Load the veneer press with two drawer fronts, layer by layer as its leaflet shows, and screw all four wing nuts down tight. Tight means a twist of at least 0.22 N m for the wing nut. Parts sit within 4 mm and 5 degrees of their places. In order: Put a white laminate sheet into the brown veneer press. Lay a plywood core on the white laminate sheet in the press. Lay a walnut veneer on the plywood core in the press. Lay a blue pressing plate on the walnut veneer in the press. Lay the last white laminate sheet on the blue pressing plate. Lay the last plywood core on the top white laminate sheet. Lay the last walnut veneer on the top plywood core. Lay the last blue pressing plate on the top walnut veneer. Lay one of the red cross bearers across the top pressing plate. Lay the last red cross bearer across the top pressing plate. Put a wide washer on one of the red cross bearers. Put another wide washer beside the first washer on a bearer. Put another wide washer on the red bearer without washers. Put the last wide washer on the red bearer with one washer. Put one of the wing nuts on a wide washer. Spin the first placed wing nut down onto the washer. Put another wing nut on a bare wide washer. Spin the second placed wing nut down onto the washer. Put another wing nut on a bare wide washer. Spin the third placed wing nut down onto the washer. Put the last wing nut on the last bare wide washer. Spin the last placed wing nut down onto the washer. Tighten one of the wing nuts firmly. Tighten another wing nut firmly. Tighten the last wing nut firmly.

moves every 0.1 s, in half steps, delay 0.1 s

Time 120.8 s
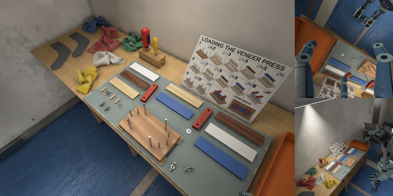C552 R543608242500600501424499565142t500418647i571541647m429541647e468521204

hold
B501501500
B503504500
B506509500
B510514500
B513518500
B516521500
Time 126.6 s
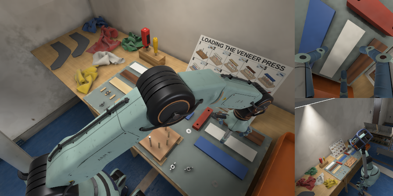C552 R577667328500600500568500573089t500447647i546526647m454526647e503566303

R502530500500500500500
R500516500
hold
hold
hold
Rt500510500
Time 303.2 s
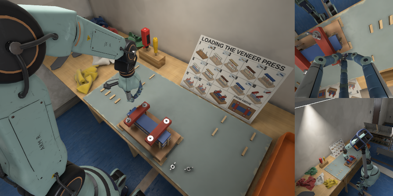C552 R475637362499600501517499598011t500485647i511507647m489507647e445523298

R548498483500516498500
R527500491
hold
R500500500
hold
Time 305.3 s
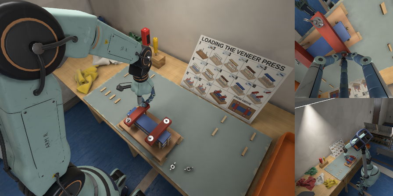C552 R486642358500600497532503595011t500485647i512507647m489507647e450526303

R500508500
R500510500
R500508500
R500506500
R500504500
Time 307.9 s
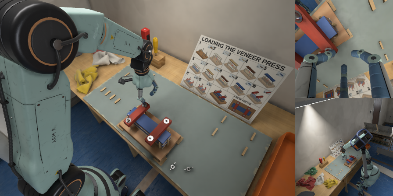C552 R487643369499600500533501595045t500468647i526515647m475515646e452529309

R531500480t500504499
R519500468
R506500464
R490500467t500498501
R479502471t500496501
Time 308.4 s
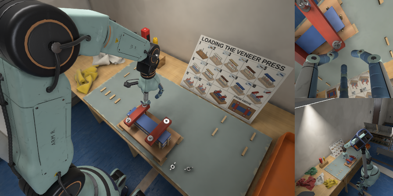C552 R492643363500600500533500595040t500475645i526515647m475515646e453528306

R471500483t500495502
R466500494t500494502
R467500508t500494502
R471500521
R483502529
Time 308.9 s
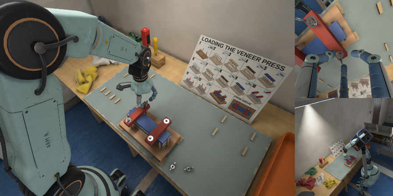C552 R484643361500600500532500595044t500469647i526515647m475515646e450526303

R496502533
R510500533t500502499
R521500529t500504499
R529500517t500505498
R536500506t500507498
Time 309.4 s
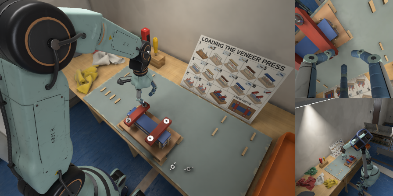C552 R486643369500600500532500595046t500465648i526515647m475515646e451528308

R537500491t500507498
R531500478
R517500469
R504500465
R490502467t500497501
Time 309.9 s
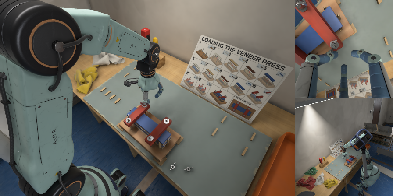C552 R492643365500600500532500595040t500475645i526515647m475515646e454529307

R479502471t500495502
R471500483t500494502
R465500496t500493502
R468500512
R473500521
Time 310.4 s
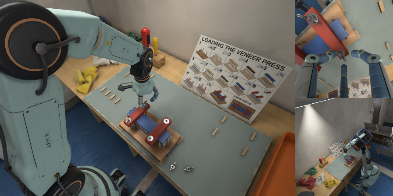C552 R486643360500600500532500595043t500470647i526515647m475515646e450526303

R485502529
R496500535
R512500532t500502500
R519502527t500504499
R515500518t500505499
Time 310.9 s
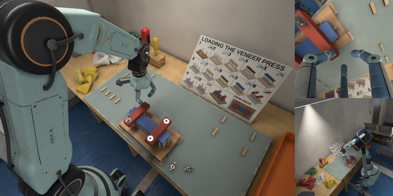C552 R484643368500600500532501595047t500465648i526515647m475515646e451528307

Rt500507499
R505500503t500509498
Rt500511498
Rt500512497
R505492503t500512497
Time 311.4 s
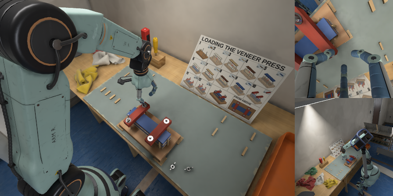C552 R485643369499600500533501595046t500466648i526515647m475515646e452529309

R505484503t500512497
R505472503t500512497
R504468501t500508497
R502480500t500499500
R500492500t500494502
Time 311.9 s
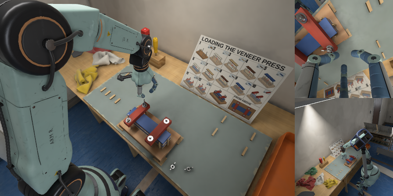C552 R486638370500600500532500595038t500478644i526515647m475515646e451527306

Rt500493502
hold
R500500498500498500500t500499500i499500500
R503490485500496500500t500504499i495497498m504497498
R511480470500492500500t500502500i497498500m502498500
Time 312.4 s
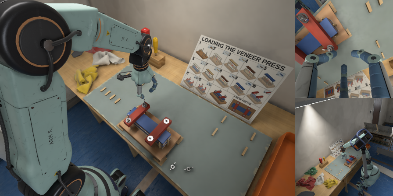C552 R486637368500600500531500595040t500472646i525514646m476515646e450527305

R520482450500480500500t500502499i496498499m503498499
R525492433500466500500t500500501i500500501m500500501
R531498413500454500500t500502499i497498499m502499499
R535500400498448500500t500498501i501500501m499501501
R537502398498446500500t500499501m500500501
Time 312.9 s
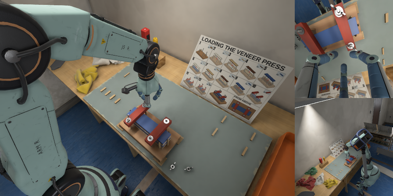C552 R494634348500600501498499600034t500475646i521512646m478513646e447522294

R537504398498446500500t500499501
R536506396498444500500i501501500
R537508398498444500500
R535510402498446498500
R533516411498452498500
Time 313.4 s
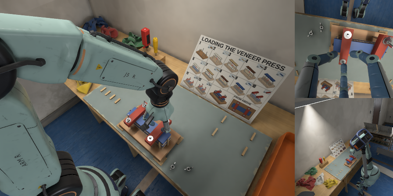C552 R503636324499600501453499588037t500473647i523513647m477513647e444521287

R530532417498456498500
R526550428498462500500
R523568437498466500500
R520580444498470498500
R516586454498478498500
